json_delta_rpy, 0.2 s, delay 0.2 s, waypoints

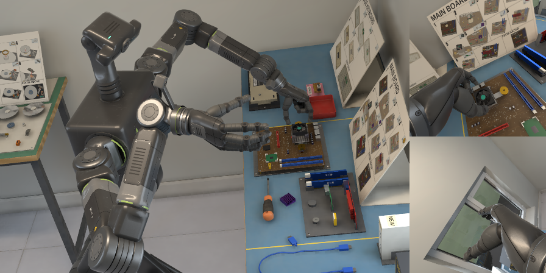R 455 -266 652, 87 49 1, 49 -87 -5, 96, tips 15 -12 123, 21 106 124, 4 106 125, -13 107 122, -28 104 102. L 412 459 105, 3 -22 -97, -98 -21 2, 38, tips 15 -10 125, 15 -83 126, 7 -44 72, -10 -40 62, -22 -39 57. Base. Camera 751 -1354 1435, -29 76 -59, 96 24 -16

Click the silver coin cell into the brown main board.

{"right": {"position": {"x": 0.0, "y": 0.0, "z": 0.1}, "rotation": {"roll": 0.0, "pitch": -0.1, "yaw": 0.1}}, "left": {"position": {"x": -0.7, "y": 0.3, "z": 7.0}, "rotation": {"roll": 0.3, "pitch": 0.0, "yaw": 0.0}, "grip": 0.41, "thumb": {"thumb_x": -0.9, "thumb_y": 0.4, "thumb_z": 0.0}, "index": {"index_x": 0.0, "index_y": -0.2, "index_z": 0.0}, "middle": {"middle_x": 0.0, "middle_y": 0.0, "middle_z": 1.3}, "ring": {"ring_x": -0.1, "ring_y": 0.5, "ring_z": 2.6}, "little": {"little_x": 0.9, "little_y": -0.1, "little_z": 2.9}}, "base": {"forward": 0.3, "left": -0.6, "turn_left": 0.0}}
